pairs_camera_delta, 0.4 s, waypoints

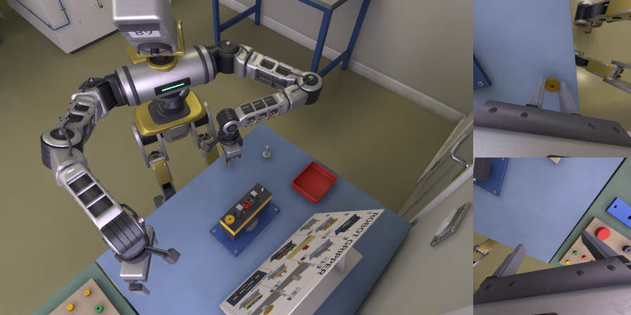R -213 264 760, 0 58 81, -1 81 -58, 110. L -26 7 1135, 0 58 82, -36 -76 54, 27. Base. Camera 965, 0 -58 -81

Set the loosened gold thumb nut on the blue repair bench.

R: position x=+0 y=+0 z=+0 | L: position x=+0 y=+8 z=+11 rotation rx=-0.1 ry=+0.7 rz=+1.0 grip=-13 | base forward=+0 left=+0 turn_left=+0.0
